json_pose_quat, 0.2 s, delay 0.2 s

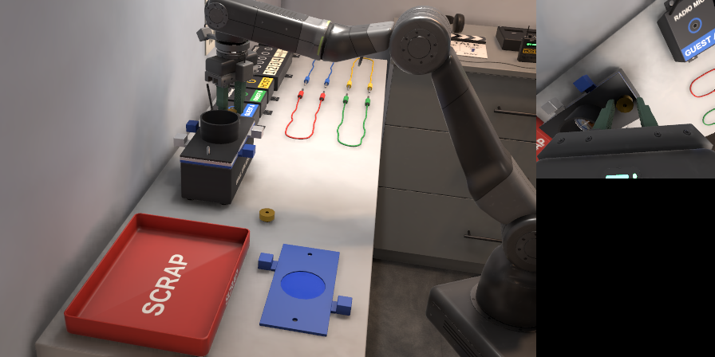R 481 477 971, 0 0 -100, 50 -87 0, 39. Base. Camera -682 848 1483, 81 -32 -48, -35 -94 5
{"arm": {"position": [0.481, 0.477, 0.971], "rotation": [0.002, -0.966, -0.259, -0.001], "gripper": 0.039}, "base": [0.000, 0.000, 0.000]}

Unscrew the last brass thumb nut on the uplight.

{"arm": {"position": [0.482, 0.478, 0.969], "rotation": [0.000, -1.000, -0.007, 0.001], "gripper": 0.037}}
